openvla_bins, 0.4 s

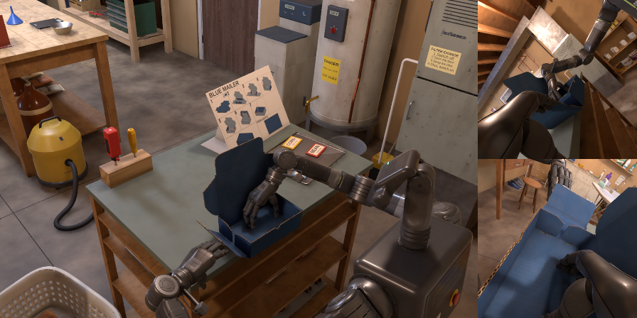R 88 208 1485, 7 90 43, -85 28 -44, 84, tips 15 -3 124, 21 97 126, 4 96 125, -13 97 122, -26 87 109. L -72 317 1247, 26 35 90, -51 84 -17, 96, tips 15 12 123, 21 -106 124, 4 -106 125, -13 -107 122, -28 -105 102. Base. Camera 1874, 2 -83 -55

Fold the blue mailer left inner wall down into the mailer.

128 128 128 128 128 128 240 128 128 128 128 128 128 128 128 128 128 128 128 128 128 128 151 84 144 101 131 134 255 128 128 128 128 128 128 128 128 128 128 128 128 128 128 128 128 128 128
